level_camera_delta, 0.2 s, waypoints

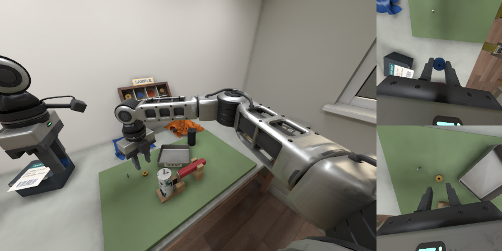R -169 359 330, 0 100 -1, 60 0 80, 33. L -322 243 223, 0 100 0, 44 0 -90, 28. Base. Camera 1270, 0 51 86, 100 0 0

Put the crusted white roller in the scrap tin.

R514454489500500500529 L500500500500500500494 B500500500
